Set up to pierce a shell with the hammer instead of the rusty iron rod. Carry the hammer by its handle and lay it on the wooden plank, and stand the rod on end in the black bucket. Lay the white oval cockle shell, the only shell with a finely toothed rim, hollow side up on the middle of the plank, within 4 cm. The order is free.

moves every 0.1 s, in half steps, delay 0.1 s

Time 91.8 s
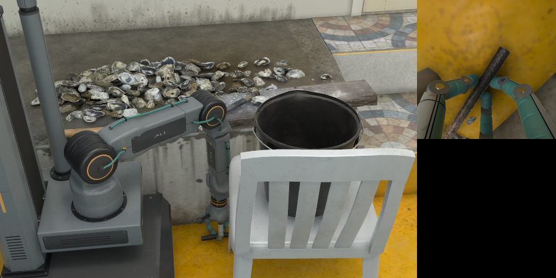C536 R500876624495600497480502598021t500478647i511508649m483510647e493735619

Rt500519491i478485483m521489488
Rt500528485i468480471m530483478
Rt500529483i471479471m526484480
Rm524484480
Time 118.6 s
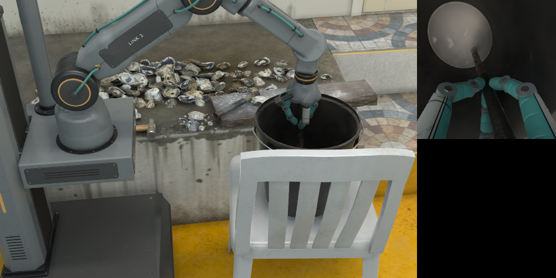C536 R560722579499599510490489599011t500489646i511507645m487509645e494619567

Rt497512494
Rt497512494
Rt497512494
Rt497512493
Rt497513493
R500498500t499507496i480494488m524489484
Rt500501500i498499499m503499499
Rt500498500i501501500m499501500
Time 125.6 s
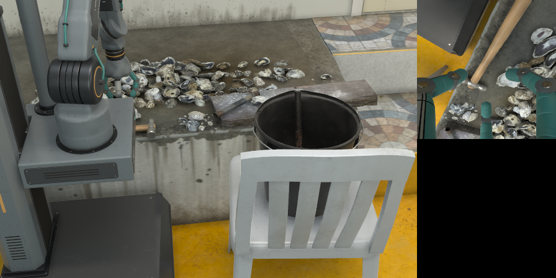C536 R421741646500600500490500600066t500459646i536520646m464520646e419602627

R419572503
R448562504
R474542504
hold
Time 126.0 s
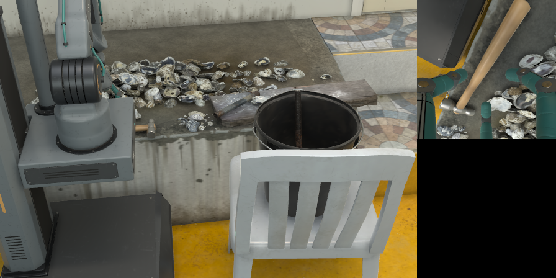C536 R406753646500600500491500600066t500459646i536520646m464520646e407612636

R498506500
R500500500
hold
hold
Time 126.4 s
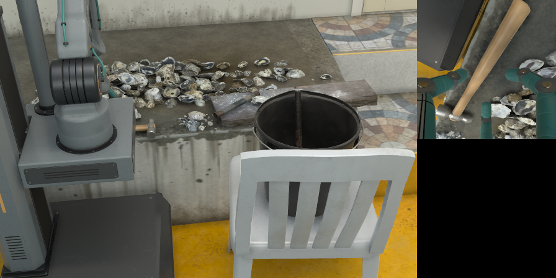C536 R405756647500600500491500600066t500459646i536520646m464520646e405615638

hold
R496518502
R492540503500498500500
R490558503
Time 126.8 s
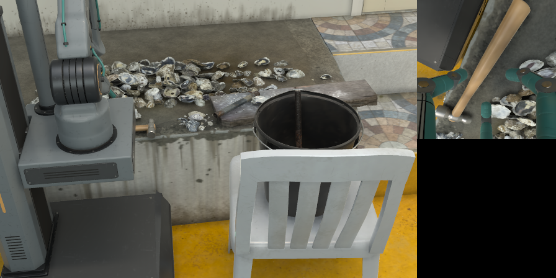C536 R404757647500600500491500600066t500459646i536520646m464520646e405615639

R492562501
R494558501
R498550500
R500532498
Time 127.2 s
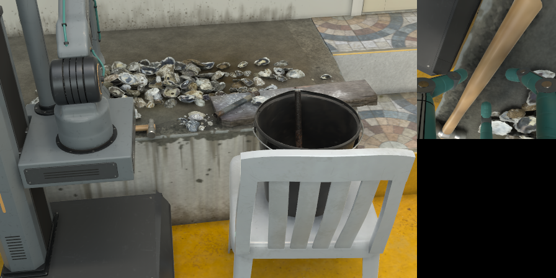C536 R403768647500600500490500600066t500459646i536520646m464520646e403625645

hold
hold
hold
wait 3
R502500500
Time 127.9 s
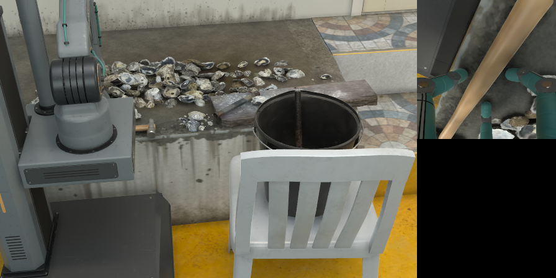C536 R403771647500600500490500600066t500459646i536520646m464520646e403629648

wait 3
Rt500504500i496498500m504498500
hold
Rt500504500i496498500
Rt500504500i496498500m504498500
Rt500504500i496498500m504498500
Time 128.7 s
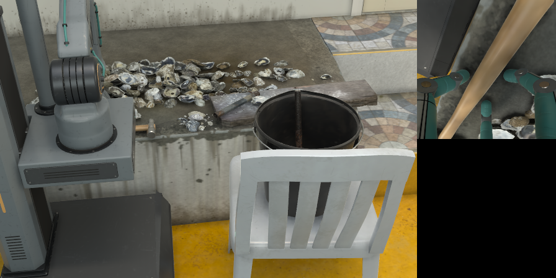C536 R403771647500600500490500600058t500463646i532518646m468518646e403630648

Rt500504500i496498500m504498500
Rt500504500i496498500m504498500
Rt500499500i496498500m504498500
Rt500499500i496498500m504498500
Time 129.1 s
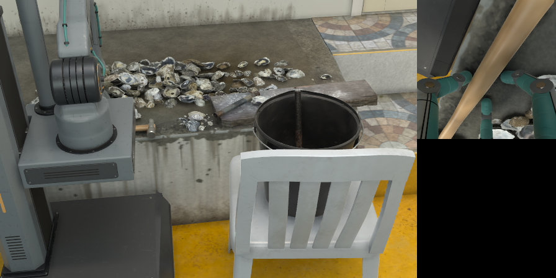C536 R403771647500600500490500600049t500467646i528516646m472516646e403630648

Ri496498500m504498500
Ri496498500m504498500
Ri496498500m504498500
Ri496498500m504498500
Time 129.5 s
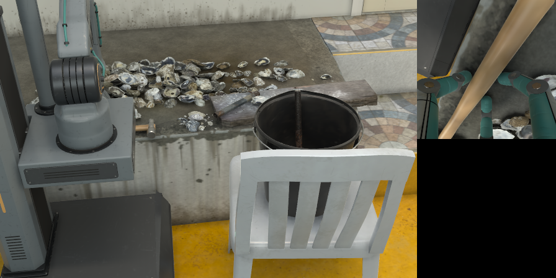C536 R403771648500600500490500600043t500466646i523514646m476514646e403630648

Ri496498500m503498500
Ri496498500m503498500
Ri496497500m503498500
Ri496497500m504498500
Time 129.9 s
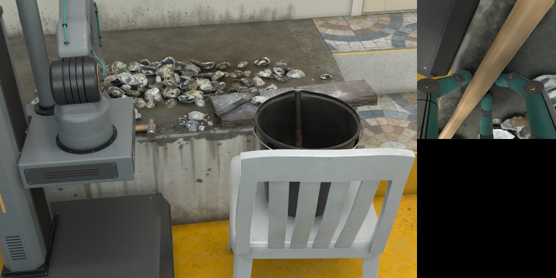C536 R403771647500600500490500600037t500466646i519512646m480512646e403630648

Ri496497500m504498500
Ri496497500m504498500
Ri495497500m504498500
Rm504497500
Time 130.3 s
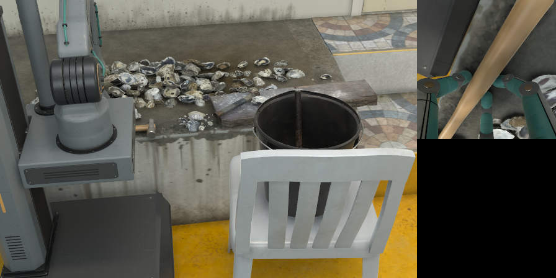C536 R403771648500600500490500600031t500466646i516510647m484509646e403630648

Ri495496499m504497500
Ri494496499m500499500
Ri494496499m499500500
hold
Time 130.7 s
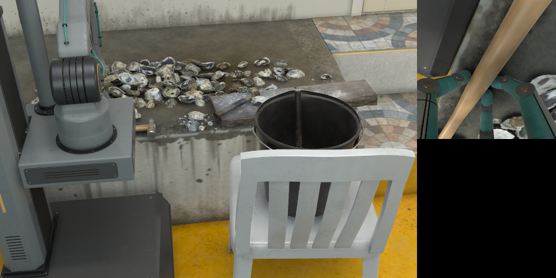C536 R403771648500600500490500600027t500465647i512508647m487508647e403630648

Ri494496499
Ri493495499
Rt500501500
Rt500506499i491494495m507496497
Rt500517495i478487484m520489488
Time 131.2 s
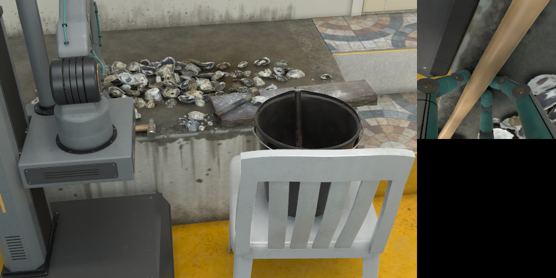C536 R403771648500600500490500600027t500464647i510507649m486508647e403629648

Rt500528489i468481471m530483477
Rt500530486i471479471m527482476
R502496498t500531486m527482476
R504482498i472479473
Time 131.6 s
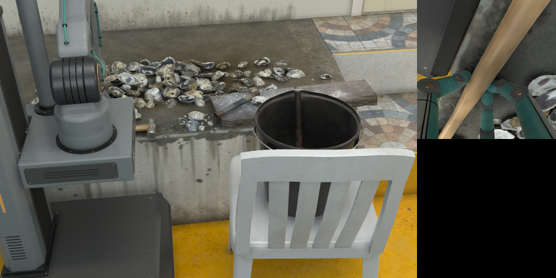C536 R403771647500600500490500600016t500467646i504506645m493506644e403630648

R506464499i473479473
R508448501t500529487
R512440501
R514436501498500500500
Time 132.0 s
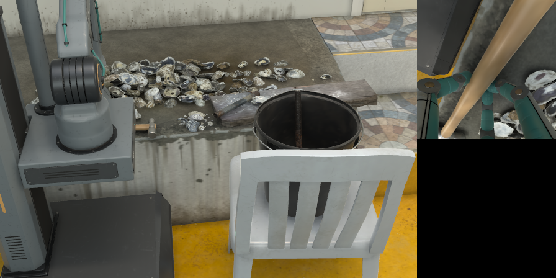C536 R404767647500600500490500600016t500467646i504506645m494506644e404625645

R518434500
R522432502496500500500i471480471
R526432500496500498500
R532432503495500494500
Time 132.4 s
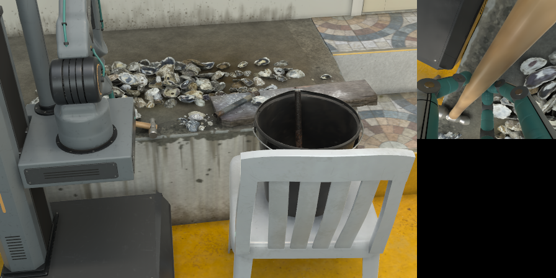C536 R406756648500600499490501600016t500467646i503506645m493506644e407615639

R540434503495500488500
R544436504494500481500m527483476
R544438504496500478500
R540442503496500476500
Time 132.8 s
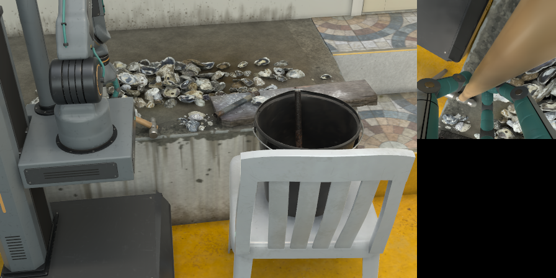C536 R412745648505600496490504599016t500467646i503505645m493506644e410606631

R532448505498502476500
R520462504500502482500
hold
R504490500
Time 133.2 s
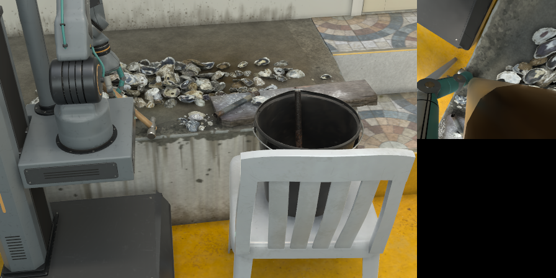C536 R418737649517598495491507599015t500468646i503504645m494506644e410601626

hold
hold
R506478501501498490500
R514456501502498482500
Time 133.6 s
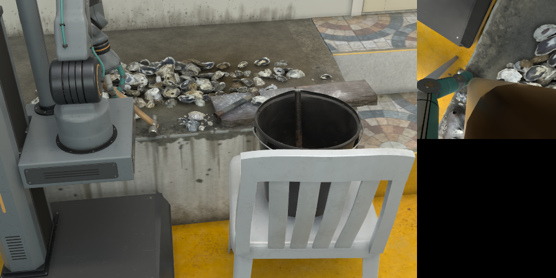C536 R419736649518598495491507599015t500468646i503504645m494506644e409600625

R524434502502498472500
R538424503503498466500
R556426505503496468500
R576434508502494472500
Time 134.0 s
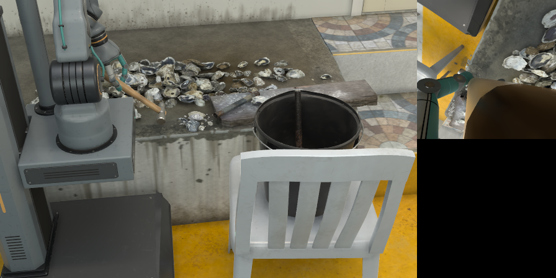C536 R424726649531595497491506599015t500468646i503504645m494506644e408596619

R595454512502492480500
R609470515503490488500
R619484514503488494500
R623490515502486496500
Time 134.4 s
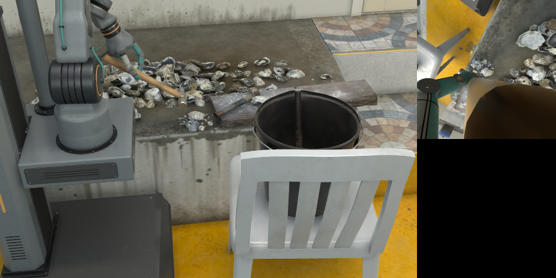C536 R440719652539592500486505599015t500468646i504504645m494506644e413592614

R625494517502486498500
R625494517502486498500
R625494517502486498500
R625494517502486498500
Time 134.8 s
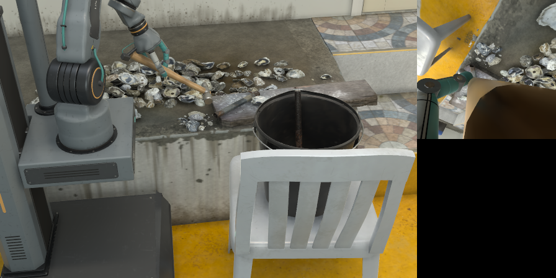C536 R461719655538592505478504598015t500468646i504504645m494506644e425593613

R625494517502486498500
R625492517502488498500
R625492517502488496500
R625494519504486496500
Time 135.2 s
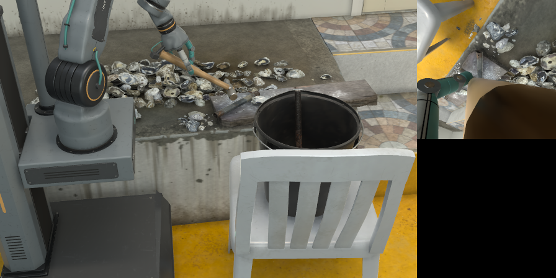C536 R482719658536593508471503596015t500468646i504504645m494506644e438595613

R625494519504486496500
R627494517504486496500
R627494517504486494500
R627496517507486493500
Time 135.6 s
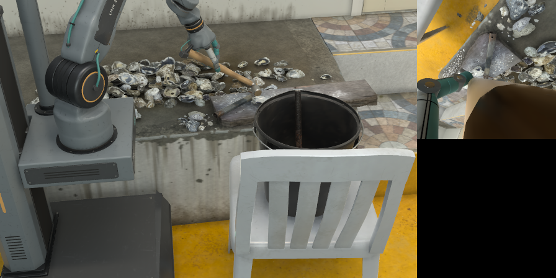C536 R503719661535593513463501593015t500468646i504504645m494506644e449599613

R625498517507486493500
R625500517507488491500
R625502517507488489500
R625504517507486487500
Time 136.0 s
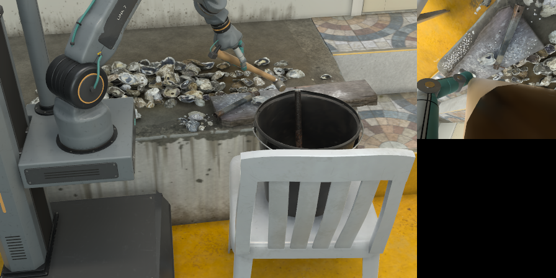C536 R523720665536592518456499590015t500468646i504504645m494506644e461606613

R625506517509486487500
R625508515509486485500
R625510515511488483500
R625512515512488481500
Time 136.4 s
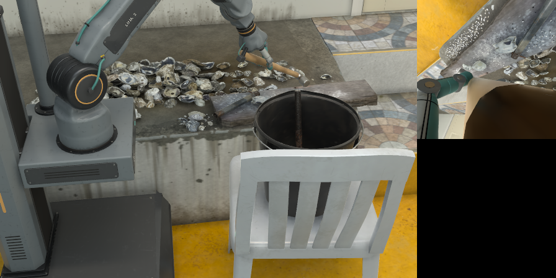C536 R544722668539589524449499586015t500468646i504504645m494506644e472615613

R623516515512488481500
R621518514512488481500
R617522514512488479500
R611524513512490479500
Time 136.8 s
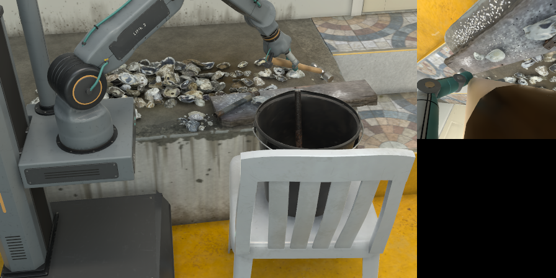C536 R565726671544584532443498582015t500468646i504504645m494506644e483628612

R603530513512490481500
R595538512511492483500
R581548511511492483500
R569554510509494485500
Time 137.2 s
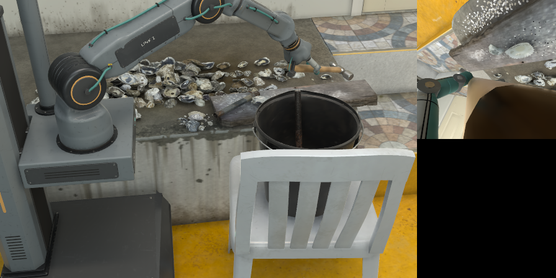C536 R583732674548579539438499579015t500468646i504504645m494506644e492644612

R551556508509494487500
R538556507
R522552504
R510548503
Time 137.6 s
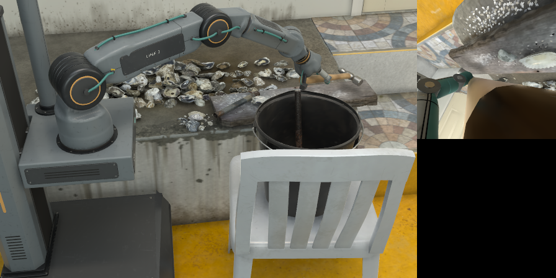C536 R591742675550575543436499577015t500468646i504504645m494506644e497662611

R500544502
R496542500
R494540497
R494540496503500494500
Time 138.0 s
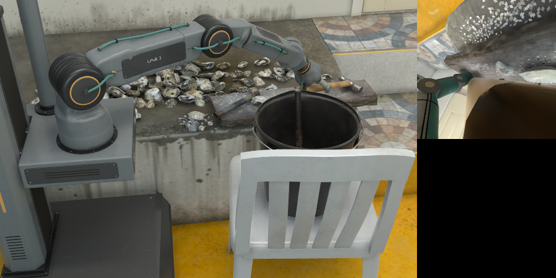C536 R591751675551574543436500577015t500468646i504504645m494506644e498670611

R493544493
R495542494
R494538496
R494536496502500500500
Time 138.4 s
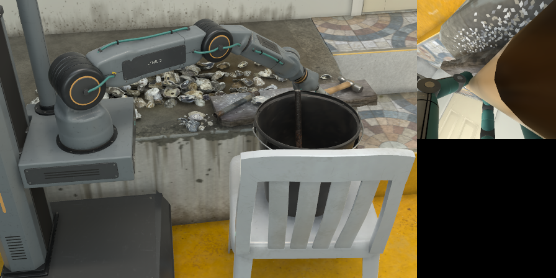C536 R590758674553573544436501576015t500468646i504504645m495506643e498674611

R496524498
Rm525482477
hold
hold
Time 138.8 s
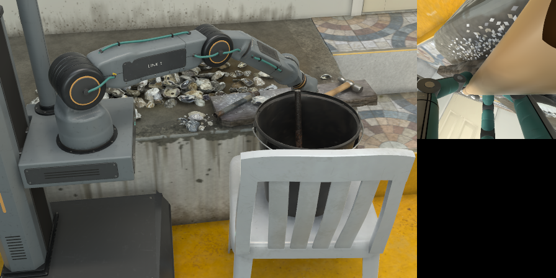C536 R590762674553573544436500576015t500468646i504504645m495506643e498677611

hold
R498494498500500498500
hold
hold
hold
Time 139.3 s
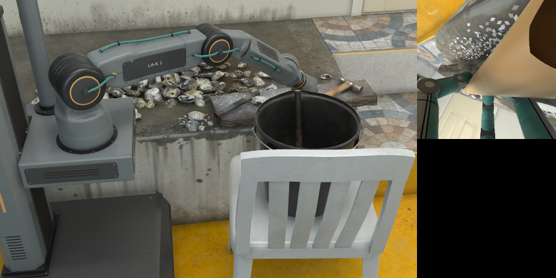C536 R590762674554572544436501576015t500468646i504504645m495506643e498677611

hold
R500498500500500502500t500520492i478486481m519487485
Rt500506499i493495496m505496497
Rt500499500i502500500m498501500
Rt500497500i504501500m495501500
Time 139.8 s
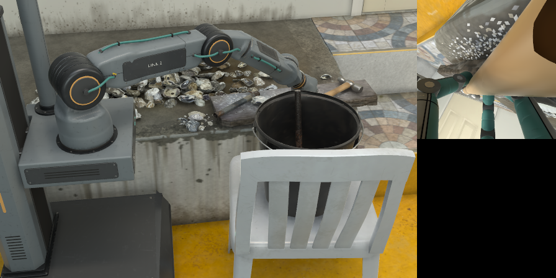C536 R590762674553572544435501576016t500468646i505505646m495507643e498677611

Rt500495500i506502499m492502500
Rt500491500i520511499m479508502
Rt500490501i524513499m479508503
Rt500496500i517509500m486506502
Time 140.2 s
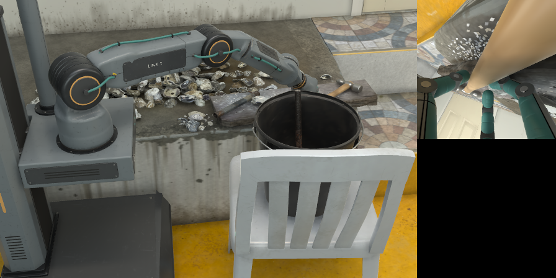C536 R590762674553573544436501576031t500462646i513508646m487510644e498677611

R496498498500500502500t500503500i514507501m494502501
R492486495500500504500t500508500i512505502
R489468491t500510501i512505503m500500501
R483446487t500508500i511504503
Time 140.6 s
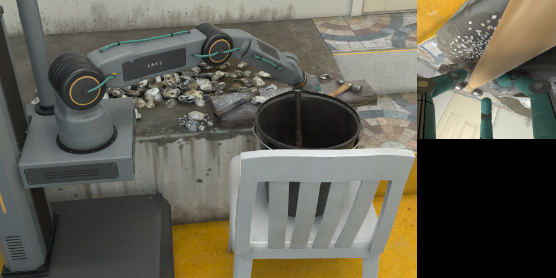C536 R590761674553573544436500577051t500460646i524515644m473516646e498676611

R477428482500500502500t500505500i505501502
R464416475497504508500i496498500
R451412466497506514500i494497500
R433412458494510522500
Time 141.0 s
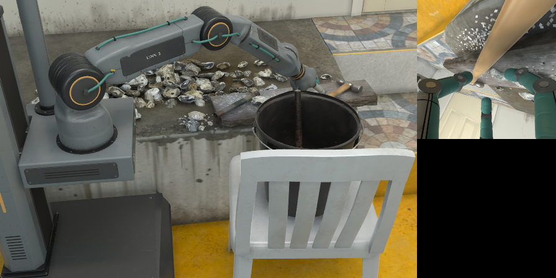C536 R587751671551574543436499577052t500468647i533518647m473516647e498661610

R418414449492514527500i497498500
R408420444489518531500
R403428442489520533500
R397442439489522533500
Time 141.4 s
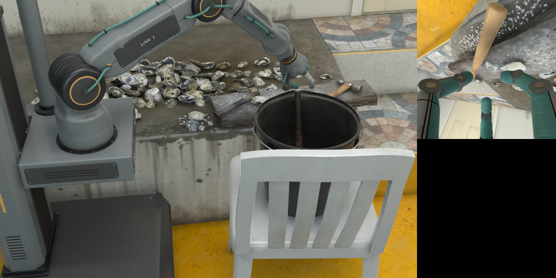C536 R574737664544582537442494581047t500469647i528516647m473516647e492639608

R391456439489524533500
R387474438489528533500
R385490438489530533500
R385506438489532531500
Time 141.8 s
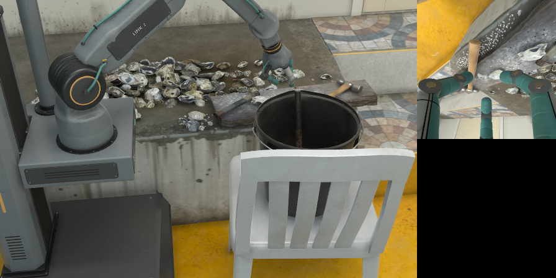C536 R556729653532591527455489589047t500469647i528515647m473516647e484622604

R385516440489534531500
R385524442489534529500
R385528442490534527500
R385530442488534527500
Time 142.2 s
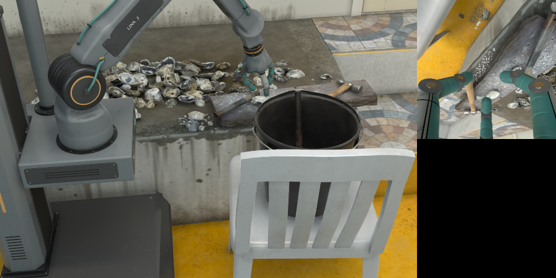C536 R537732643520596517475488596047t500469647i528515647m473516647e478614603

R387530442486534525500
R388530444486534525500
R394528447486532523500
R410524454488528519500
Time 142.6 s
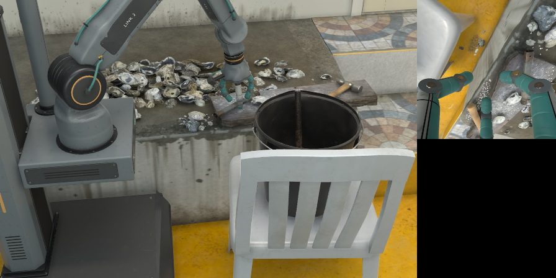C536 R517737633509599507496493600047t500469647i528515647m473516647e474610603

R429518464489522513500
R458510478493514507500
R479504490
hold
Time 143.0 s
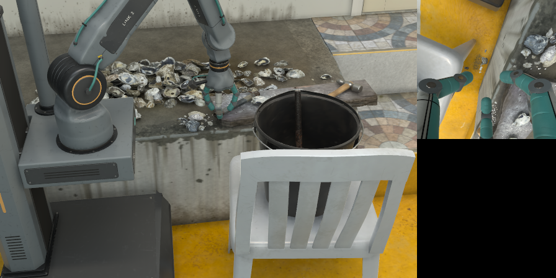C536 R504741626501600501511499599047t500469647i528515647m473516647e473609604

R498500500500500502500
hold
hold
R500498498
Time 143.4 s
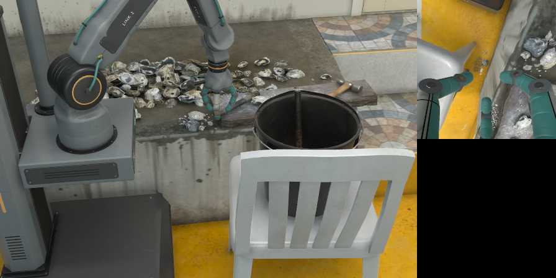C536 R503741626500600500512500599047t500469647i528515647m473516647e473609604

R500500498
R500508498e500510500
R500518498e500520500
R500530500e498532500
R500540500e498544500
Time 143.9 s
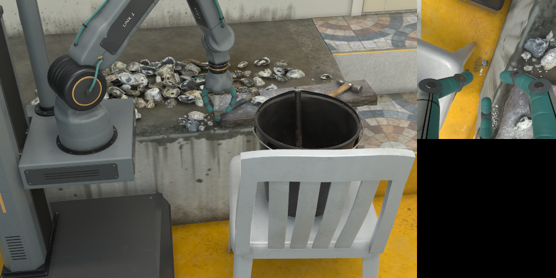C536 R503743626500600500512500599047t500469647i528515647m473516647e473611604

R500552500e500554502
R500562498e504560504
R498564498e506560504
R498558498e504556502
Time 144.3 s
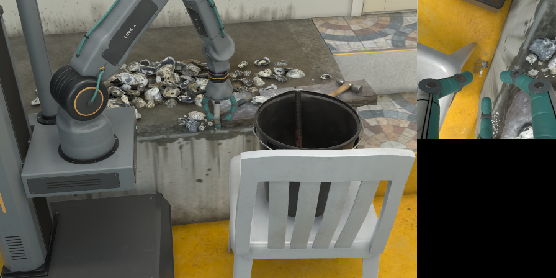C536 R503751626500600500512500599047t500469647i528515647m473516647e473619604

R498552500e500554502
R500550500e500554500
R500550500e498552500
R500550498e500552500
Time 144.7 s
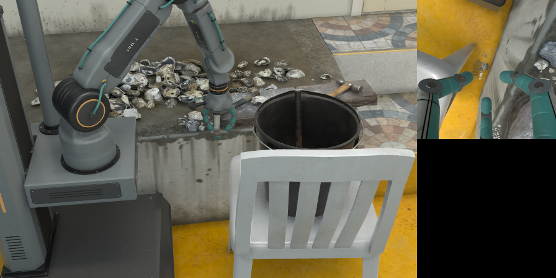C536 R503761626500600500512500599047t500469647i528515647m473516647e474629604

R500548498e500550500
R500548498e500550500
R500548500e498550500
R500550500e498552500
